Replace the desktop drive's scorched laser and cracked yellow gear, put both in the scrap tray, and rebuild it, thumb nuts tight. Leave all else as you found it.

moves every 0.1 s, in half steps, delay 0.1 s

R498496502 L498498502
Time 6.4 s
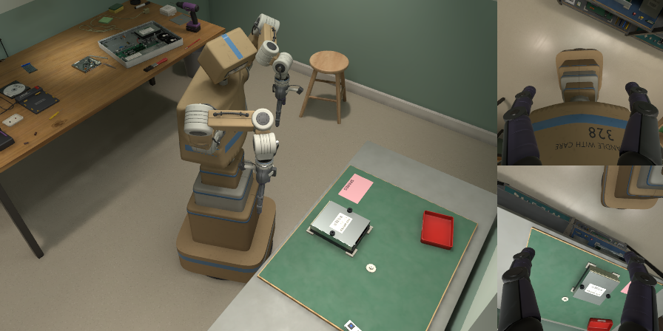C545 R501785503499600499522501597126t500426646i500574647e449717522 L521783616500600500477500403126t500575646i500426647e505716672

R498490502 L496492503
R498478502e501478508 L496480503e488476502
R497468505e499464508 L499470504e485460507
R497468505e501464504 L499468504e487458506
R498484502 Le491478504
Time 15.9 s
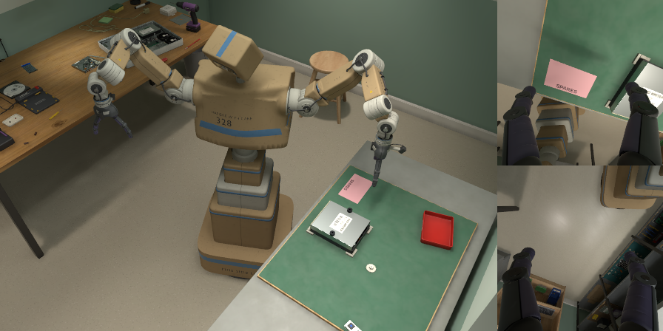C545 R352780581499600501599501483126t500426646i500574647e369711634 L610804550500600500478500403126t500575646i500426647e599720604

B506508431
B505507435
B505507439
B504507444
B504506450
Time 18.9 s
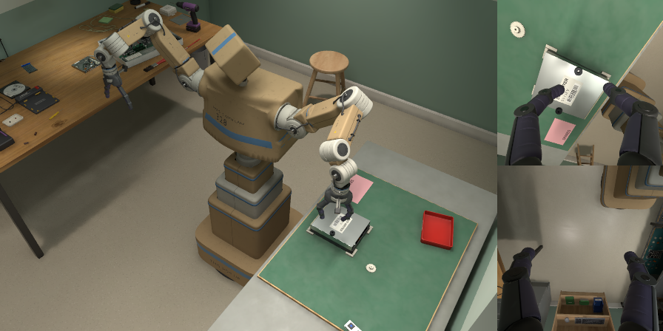C545 R346780634500600501581501442126t500426646i500574647e384711675 L563807493500600500402500519053t500541646i500471647e578721546

L498580500498538500500t500488500i500504500
L498564502498528500500t500487500
L500536502498516500500t500496499i500508498
L500512502t500488496i500521493
Lt500497500i500499500
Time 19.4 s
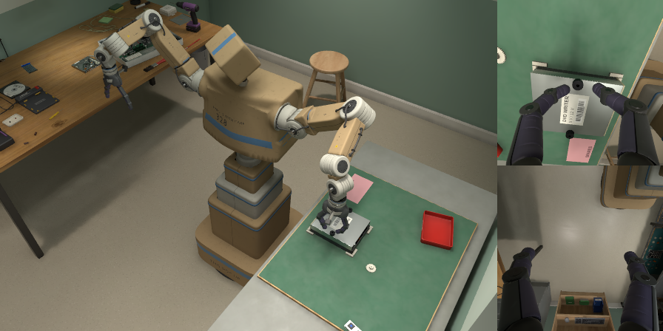C545 R346780634500600501581501442126t500426646i500574647e384711675 L563822493500600500410500544030t500526646i500480646e580727541

hold
Li500489503
hold
L500498502
hold
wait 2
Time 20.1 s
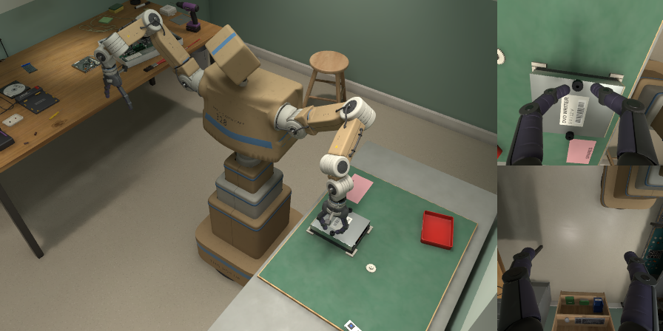C545 R346780634500600501581501442126t500426646i500574647e384711675 L563822493500600500410500543029t500523646i500478646e580727541

L502498502
L505502503
L507504507
L510504508
L507504507
L503506504
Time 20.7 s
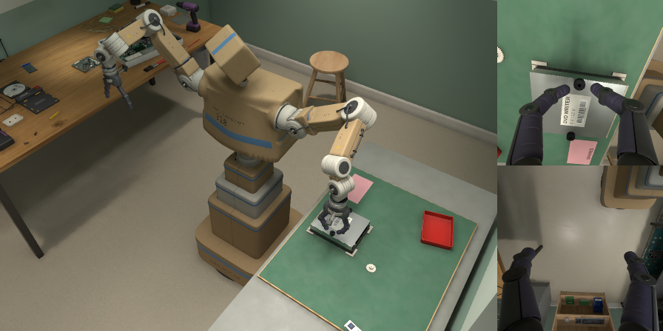C545 R346780634500600501581501442126t500426646i500574647e384711675 L564823493500600500410500543029t500523646i500478646e581728541

L500508502
L500510502
L500510502
L500508502
L500508502
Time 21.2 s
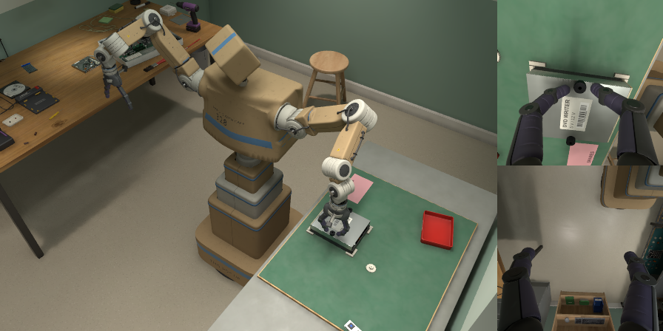C545 R346780634500600501581501442126t500426646i500574647e384711675 L564826493500600500410500543029t500523646i500478646e582729540

L500508502
L501510504
L501508504
L500496502
Lt500501500
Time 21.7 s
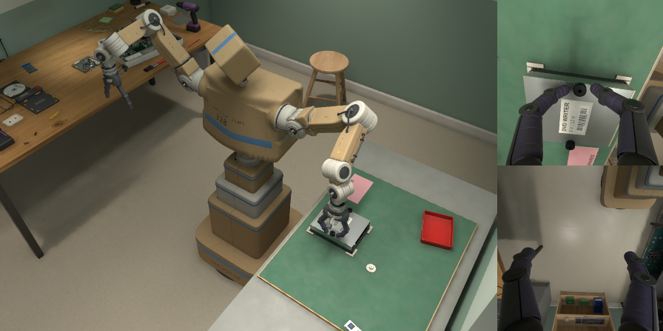C545 R346780635500600501581501442126t500426646i500574647e384711675 L564828493500600500410500543029t500523646i500477646e582731540

hold
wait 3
Lt500496500i500503500
L501496504500496500500t500495500i500504500
L501496504500494500500t500495500i500505500
L500498502500488500500t500495500i500505500
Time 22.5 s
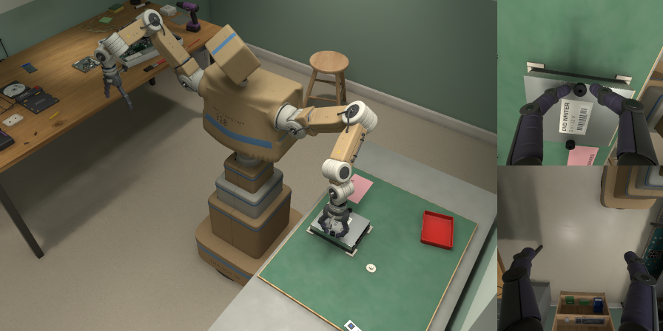C545 R346780634500600501581501442126t500426646i500574647e384711675 L565828493500600500410500543025t500521646i500479646e582730540

L500498502500458500500t500495500i500505500
L500498502500422500500t500495500i500505500
L500496502500398500500t500499500i500501500
L500498502500386500500t500492496i500513494
L500498502500382500500t500483491i500525487
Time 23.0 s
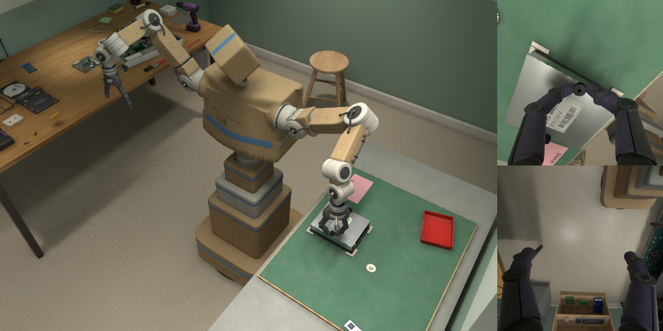C545 R346780634500600501581501442126t500426646i500574647e384711675 L564828493500600500400500496016t500516647i500483647e584733539

L500498502500380500500t500477488i500534481
L500496502500384500500t500479489i500532482
L501494504500384500500
L499496504500380500500e503510495
L498496502500382500500
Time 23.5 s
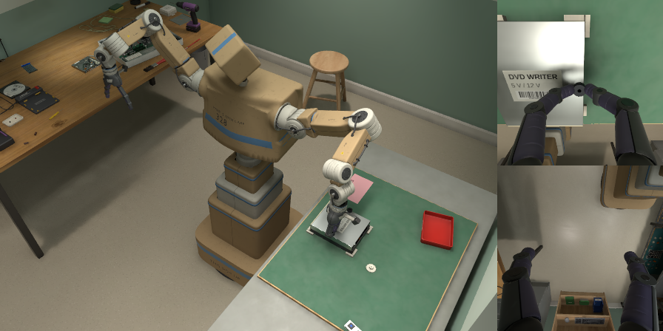C545 R346780634500600501581501442126t500426646i500574647e384711675 L565828493500600500453500412012t500514645i500485646e588738539

L498494502500384500500e497502496
L498494502500384500500e493494497
L498496502500382500500
L498496502500382500500e493494497
L498496502500380500500
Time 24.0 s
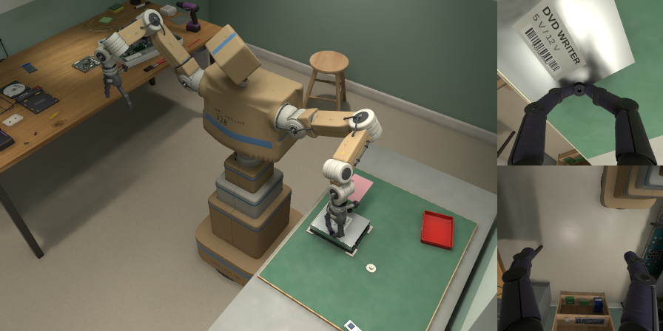C545 R346780634500600501581501442126t500426646i500574647e384711675 L565828493500600500551500414012t500514645i500485646e588739539

L498494502500384500500e493496497
L498494500500382500500e498498498
L498496500500382500500
L498496500500382500500e498498498
L498494500500382500500
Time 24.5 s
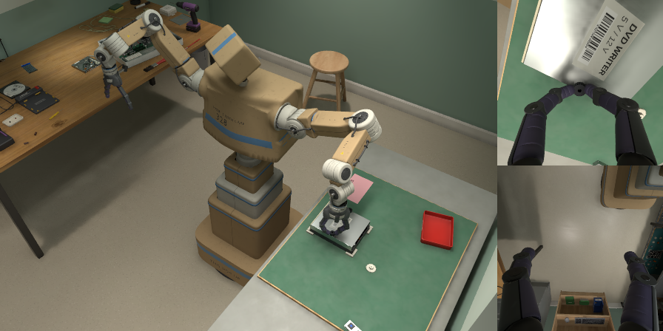C545 R346780634500600501581501442126t500426646i500574647e384711675 L565828494500600500600500501012t500514645i500485645e588739539

L500494500500382500500e496494499
L500496500498382500500e498498498
L500496502498384500500e500498500
L500494502500382500500e498498500
L500494500500380500500
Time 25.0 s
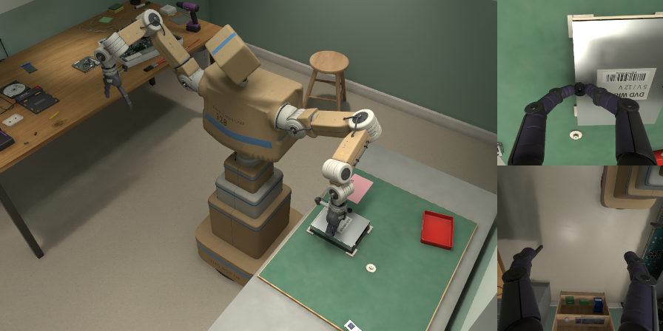C545 R346780634500600501581501442126t500426646i500574647e384711675 L565828494500600500550500586012t500514645i500486645e588739539

L500496500500382500500
L500496502498390500500e500498500
L502494502500402500500e500502498
L500494502500438498500
L500496502500476500500
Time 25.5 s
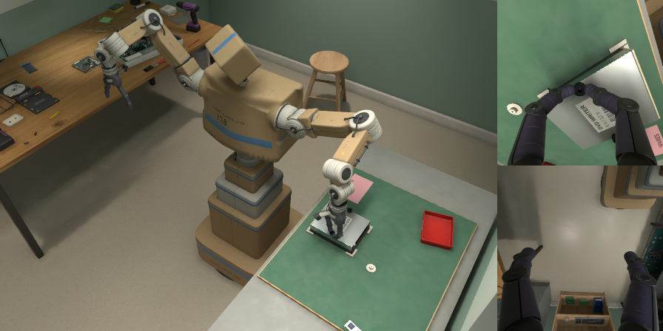C545 R346780634500600501581501442126t500426646i500574647e384711675 L565828493500600500455500589012t500514645i500485645e588740539

hold
hold
hold
hold
L503494504
hold
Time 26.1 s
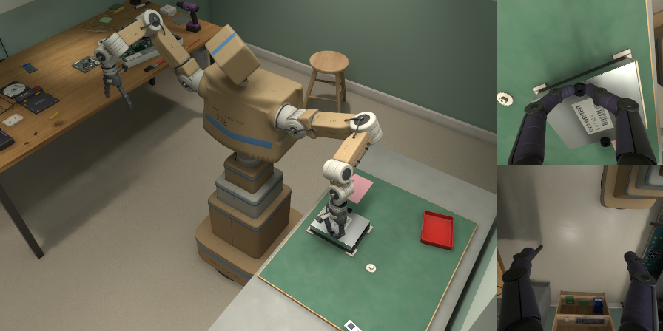C545 R346780634500600501581501442126t500426646i500574647e384711675 L564828493500600500446499584012t500514645i500486645e589741539

hold
hold
L500494502500502498500t500483493i500524489
L500494502500510498500t500494498i500509497
L501494504500544500500t500501500i500499500e492484501
L501494504498580502500t500503500i500497500
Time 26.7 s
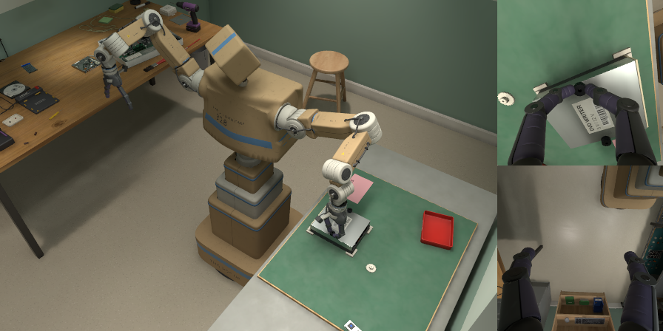C545 R346780634500600501581501442126t500426646i500574647e384711675 L565828493500600500448500585013t500515646i500485646e589741538

L500494502498606500500
L500496502500616500500
L500498502500620500500
L500498502500620500500e482476499
L500496502500620500500t500502500i500499500
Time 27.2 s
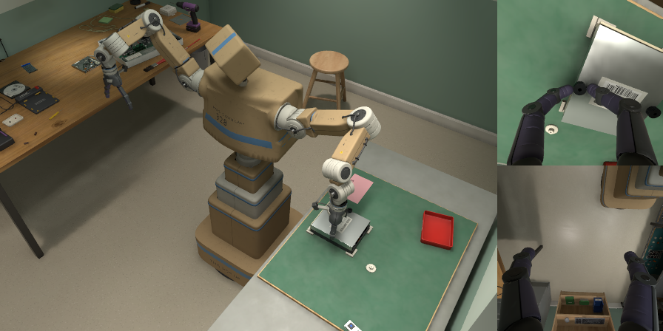C545 R346780634500600501581501442126t500426646i500574647e384711675 L565827493500600500534500594019t500518646i500482646e586736539

L501496504500622500500
L501498504500622500500
L500496502500620500500i500499500
L500496502500620500500t500501500e477476498
L500496502500622502500i500499500
